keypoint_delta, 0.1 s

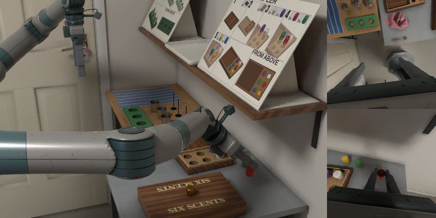R 273 656 1092, 67 70 26, 36 0 -93, 28. L -324 436 1431, 0 100 0, 30 0 -95, 128. Base. Camera 751, 0 39 92, 100 1 0

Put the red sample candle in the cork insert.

R455497549503500492497500507 L500500500500500500500500500 B500500500
